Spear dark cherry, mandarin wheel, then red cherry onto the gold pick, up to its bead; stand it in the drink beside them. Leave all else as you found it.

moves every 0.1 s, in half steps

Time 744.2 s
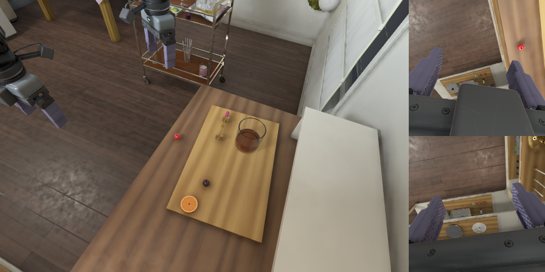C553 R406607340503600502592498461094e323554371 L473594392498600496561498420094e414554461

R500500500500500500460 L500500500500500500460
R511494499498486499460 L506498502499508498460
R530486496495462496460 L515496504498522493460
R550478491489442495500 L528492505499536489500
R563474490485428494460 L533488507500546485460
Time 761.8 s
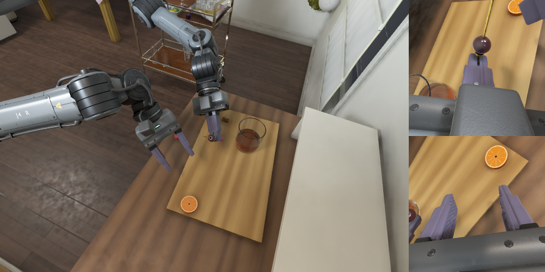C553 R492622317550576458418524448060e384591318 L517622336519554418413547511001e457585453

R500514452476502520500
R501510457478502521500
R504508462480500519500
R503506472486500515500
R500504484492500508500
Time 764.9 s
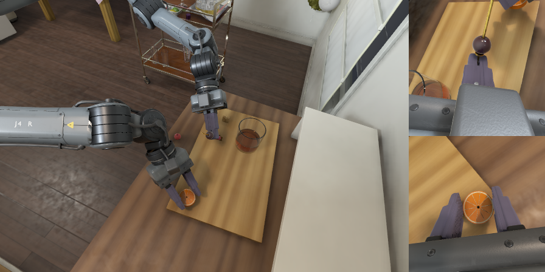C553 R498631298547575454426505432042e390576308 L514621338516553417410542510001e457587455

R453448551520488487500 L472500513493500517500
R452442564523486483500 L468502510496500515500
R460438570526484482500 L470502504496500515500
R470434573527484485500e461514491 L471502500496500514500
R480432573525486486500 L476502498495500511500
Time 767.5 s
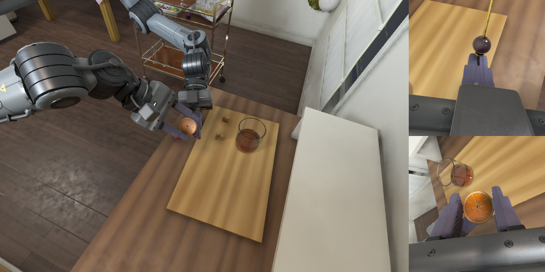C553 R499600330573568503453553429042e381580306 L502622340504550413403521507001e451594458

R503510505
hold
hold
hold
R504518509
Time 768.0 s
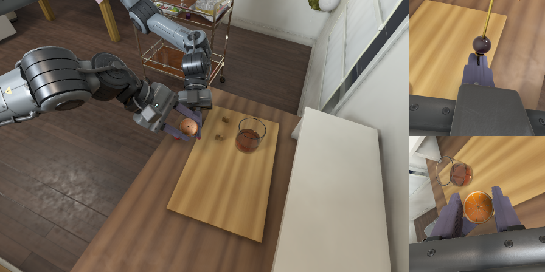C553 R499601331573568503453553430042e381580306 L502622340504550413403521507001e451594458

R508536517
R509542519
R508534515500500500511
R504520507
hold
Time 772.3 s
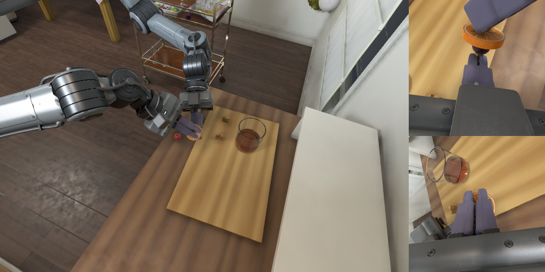C553 R503612336574567502453554430007e380586310 L503626342506553416402520506001e451594458

hold
R502534515
R503540519
R504544522
R504542522
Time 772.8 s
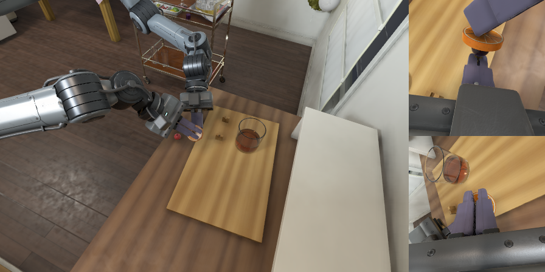C553 R503614337575566501453554430007e380586311 L503627343506554416402520506002e451594458

R503540519
hold
hold
R497516510
R491498502501496504529
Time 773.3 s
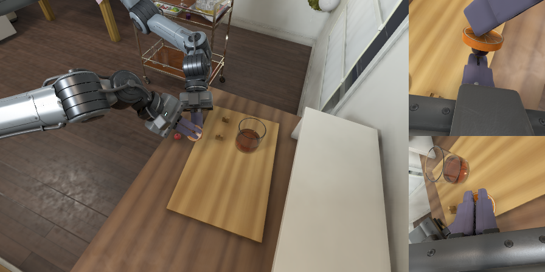C553 R503613336575567502453554430007e380586310 L503626342505553415402520506001e451594458

R485480494
R477468492
R461464500
R448468509499498502500 L501502502
R446490523491496504500 L505500512501498502500
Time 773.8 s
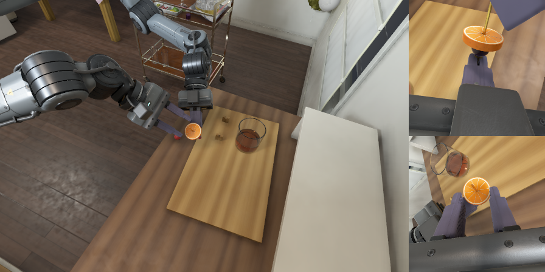C553 R493605336573568502454552428036e377584306 L502622340504550413403521507001e451594458

R454508531484494504500 L515496523501494504500
R462524540478490506500 L525492536501490504500
R468534543471486509500 L531492546500488506500
R471540544468486510500 L535496555500486506500
R471542544470486511500 L534502559500484506500
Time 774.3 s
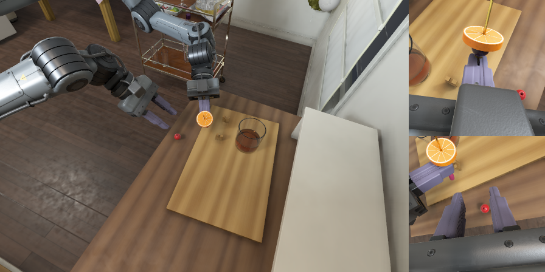C553 R483613347568573492460529413036e377585307 L510621352511551415401516496001e452596464

R472546542472486511500e513516522 L527506555500486506500
R473548540472486511500e512518524 L518510546500488506500
R476546535472486511500e515514521 L513512537501490504500
R482538528477486510500e518510519 L510512525499492504500
R488526520483492508500 L506506516
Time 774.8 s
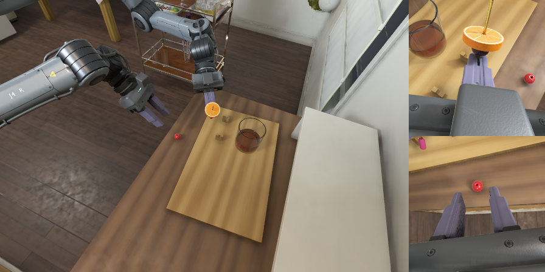C553 R477625357563576483470503405036e381589313 L515623363517551416402511487001e449599472

R495518511491496504500 L504502509500498500500
hold
R498502499
hold
hold
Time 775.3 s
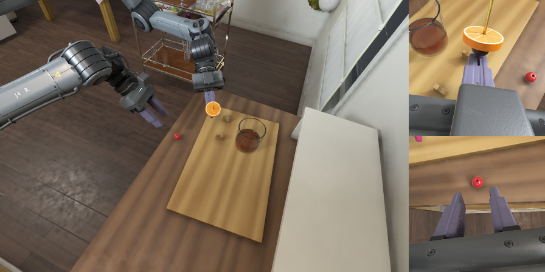C553 R476627358562576481471500404036e382589314 L515623363518551416402512486001e449600473

R513516497499500502496 L500500500
R525532492
R537544487
R543552487501498498500
R539548488
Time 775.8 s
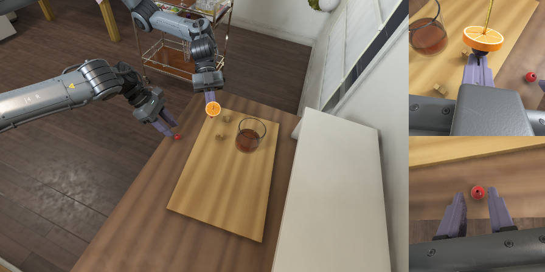C553 R485637356562576481471500404032e384584311 L515623363518551416402512486001e449600473

R532538490
R522526494
R516516496
R507508498
hold
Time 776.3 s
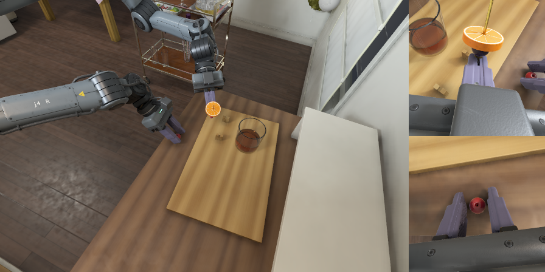C553 R489643354562576482472500404032e387583311 L515623363518551416402512486001e449600473

R500500500
R500500500500500500487
hold
hold
hold
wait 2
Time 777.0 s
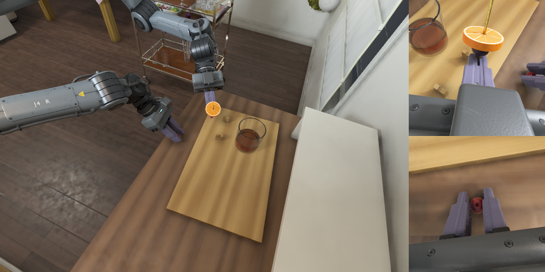C553 R489643354562576482472500404021e387582311 L515623363518551416402512486001e449600473

R500482500500500500497
R502460501
R508442500507498498500
R516430500516498496500
R525418500524496496500
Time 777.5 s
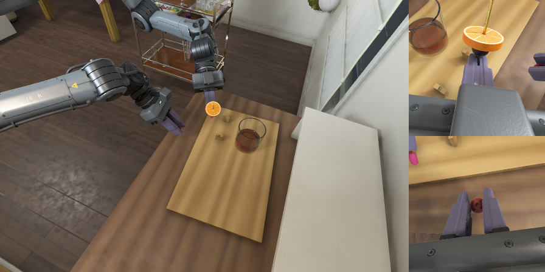C553 R491631354564576487473506404020e387582311 L515623363518551416402512486001e449600473

R532410503530494496500
R537406502532494496500
R539410500530496498500
R537420500528496497500
R532434503525496499500
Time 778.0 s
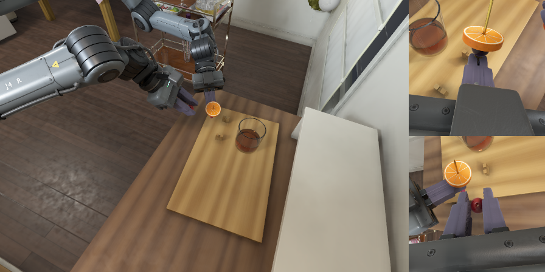C553 R501606354567574511478534408020e392576310 L515623363518551416402512486001e449600473

R524452502519496499500
R518466501513496499500
R510480501506498500500
R506490500504500499500
hold
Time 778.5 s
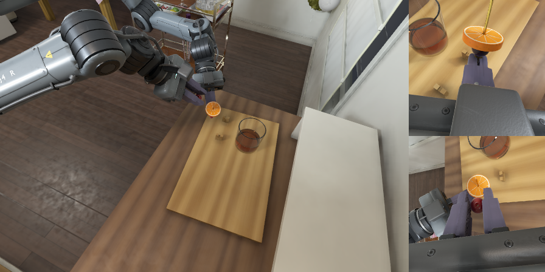C553 R505598355567572521480544412020e395573310 L515623363518551416402512486001e449600473

hold
R500500500
hold
R502500501
R511502499
R522502496
R533504494
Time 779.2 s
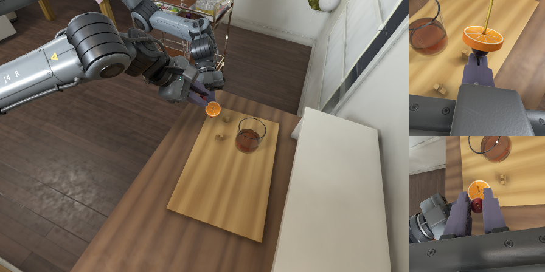C553 R508598354567571521480544413020e397572311 L515623363518551416402512486001e449600473

R535506493
R533506494
R526506497
R517508498
R510508501
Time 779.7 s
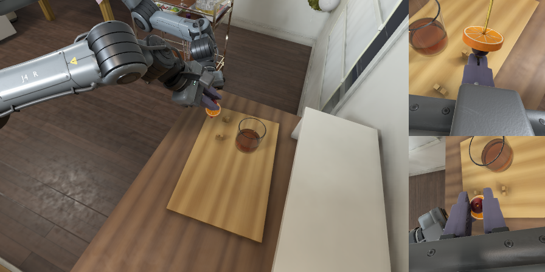C553 R515600353567572521480544413020e401571314 L515623363518551416402512486001e449600473

R505508504
R502512507
R501522511
R500532516
R499534518e498522514
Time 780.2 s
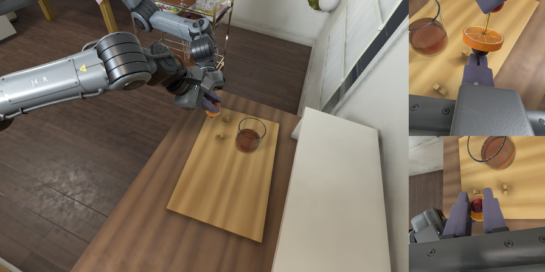C553 R516606356567572521480544413020e401573316 L515623363518551416402512486001e449600473

R502528517500500500509
R502516509
R499506502
hold
R501498498
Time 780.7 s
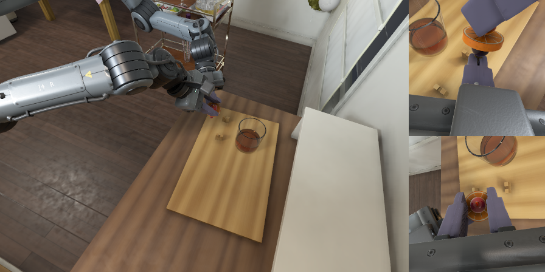C553 R516609357567572521480544413029e401575317 L515623363518551416402512486001e449600473

R502488494
R501478490
R499476487
R499482489
R502490494
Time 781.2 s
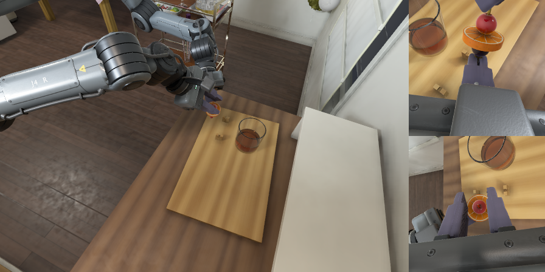C553 R516604355567571521480544413029e401573316 L515623363518551416402512486001e449600473

R501496498
hold
R500500500500500500479
hold
hold
hold
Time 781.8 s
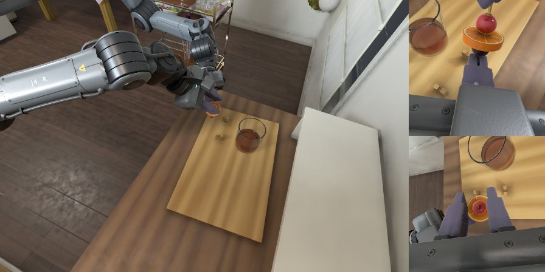C553 R516604355567572521480544413027e402573316 L515623363518551416402512486001e449600473

hold
hold
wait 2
R500502500
R501510504
R499518510
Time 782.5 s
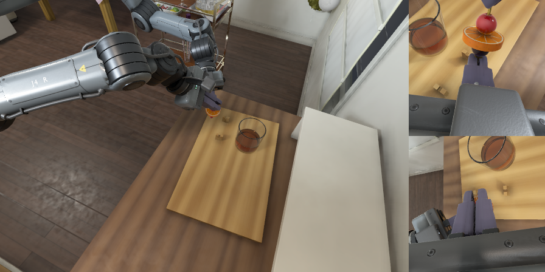C553 R516605355567572521480544413006e401573316 L515623363518551416402512486001e449600473

R500512508
hold
hold
R500512506
R501522513
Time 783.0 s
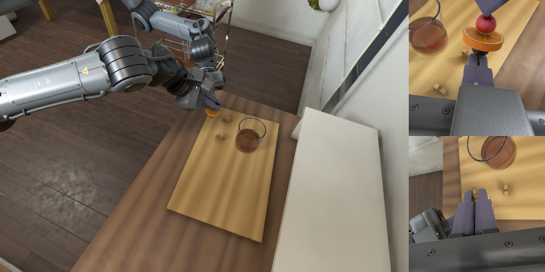C553 R517607356567571521480544413006e401574317 L515624364518552416402511486001e449600473

R500530516
R499534518
R499536518
R499538520
R497536520
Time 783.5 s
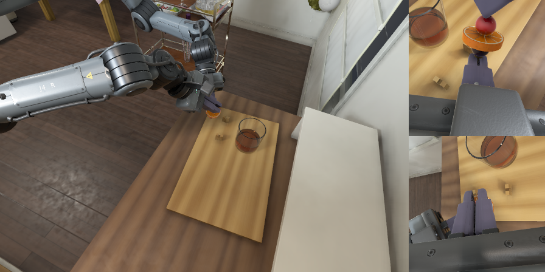C553 R517610358568570520480545413006e401576317 L515627365518554418402510485001e449600473

hold
R497530518
hold
R497530518
R497536520
R498542524
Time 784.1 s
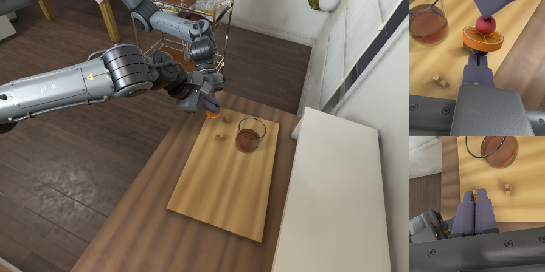C553 R517611358569570520480545413006e400576317 L515628366518555418402510485001e449600473

R497546526
R497548528
hold
hold
hold
R495518511
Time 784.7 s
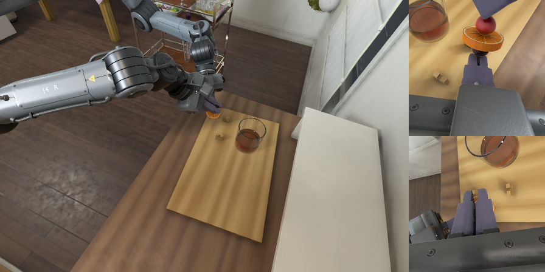C553 R517612359569570520480545413007e400577318 L515629366518556419402509484001e449600474

R494498500
R496488493 L499466479491504495500
R498486493 L500476485
R499492498
hold
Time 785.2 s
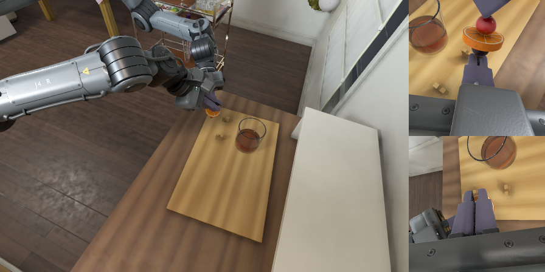C553 R517607356567571521480544413006e401574316 L515624363518552417402511486001e449600473

hold
hold
R488490497499500502540
R477478494499500502540
R463472492500500500540
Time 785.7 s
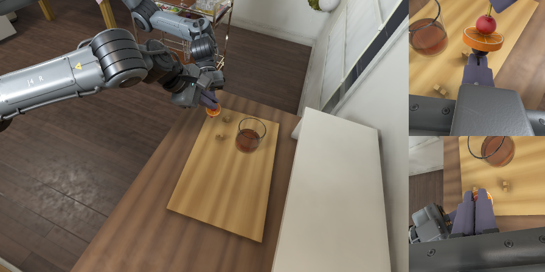C553 R513603356567572521480544412006e400573315 L515623363518551416402511486001e449599472

R451474491500500500540 L502502501501502496500
R451474476497506495540 L508496500506508477500
R458474457492512492540e453510468 L516490500512516456500
R462474442489514489540 L523486500516524440500
R464476434489516487540 L527482499521528431500
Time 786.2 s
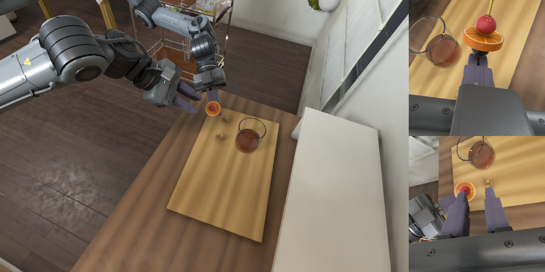C553 R500596345573567510475540412032e389575307 L519621363525552418412547503001e452597475

R465476430490518485540 L530478498524530428500
R466478433490518485540 L528476497526530428500
R470480442489516487540 L528476497528528429500
R475484454491512489500 L528474497531528432500
R484488469494508492500 L526474495533528432500
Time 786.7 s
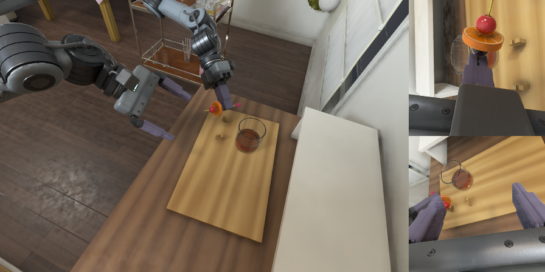C553 R492591329581558493467535412094e373574298 L527614362538551423465585540001e461589480

R493494481 L525472492533528430500
R498498491498502499500 L522472494535528433500
R499500498500502500500 L521472493539528434500
L521470491541528434500
L518466488542528437500
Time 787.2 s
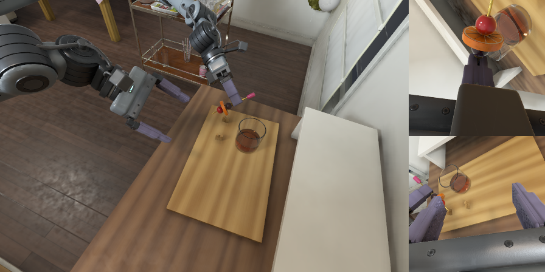C553 R491590328581557491466535413094e371574297 L533606359550549429532565568001e469578481

L515468490544526437500
L515474492545526440500
L513476491544526444500
L510476492540522451500
L506482493530516465500
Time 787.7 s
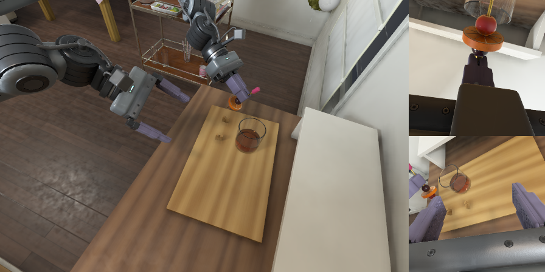C553 R491590328581557491466535413094e371574297 L536599357560547436570508571001e476565478

L504490495518508480500
R500500500 L502496499508504492500
hold
hold
hold
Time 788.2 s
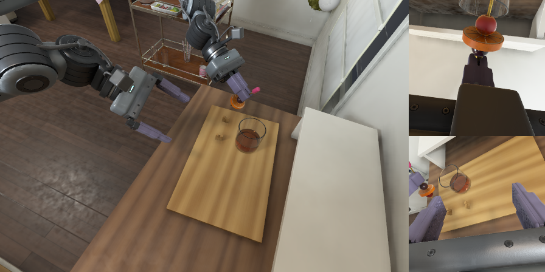C553 R491590328581557491466535413094e371574297 L537598357561547437572500569001e477562477

L512502487
L526502474
L535502462
L541506457
L538518460
